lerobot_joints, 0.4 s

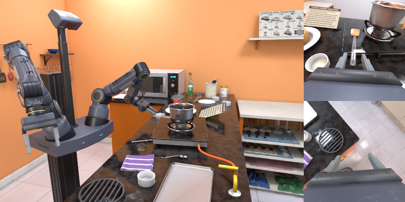R joints 33 0 5 109 -20 38 0, 409 -445 1070, 40 -15 -91, -34 -94 0, 88. L joints 10 51 -80 138 -53 -97 29, 319 475 951, 85 23 -47, 26 -96 0, 45. Torso joints 546. Base. Camera 1171 -870 1430, -53 81 -24, 84 54 -1
{"right_j1.pos": 33.3, "right_j2.pos": -0.4, "right_j3.pos": 5.3, "right_j4.pos": 109.1, "right_j5.pos": -19.9, "right_j6.pos": 37.9, "right_j7.pos": -0.2, "right_grip.pos": 80, "left_j1.pos": 10.4, "left_j2.pos": 51.4, "left_j3.pos": -80.0, "left_j4.pos": 137.8, "left_j5.pos": -53.3, "left_j6.pos": -96.6, "left_j7.pos": 29.4, "left_grip.pos": 40, "t1.pos": 545.6, "forward.pos": 0.0, "left.pos": 0.0, "turn_left.pos": 0.0}

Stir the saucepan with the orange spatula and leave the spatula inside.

{"right_j1.pos": 33.3, "right_j2.pos": -0.5, "right_j3.pos": 5.3, "right_j4.pos": 109.2, "right_j5.pos": -20.0, "right_j6.pos": 37.9, "right_j7.pos": -0.2, "right_grip.pos": 80, "left_j1.pos": 12.1, "left_j2.pos": 55.3, "left_j3.pos": -72.4, "left_j4.pos": 134.7, "left_j5.pos": -45.9, "left_j6.pos": -94.3, "left_j7.pos": 29.0, "left_grip.pos": 41, "t1.pos": 545.7, "forward.pos": 0.0, "left.pos": 0.0, "turn_left.pos": 0.0}
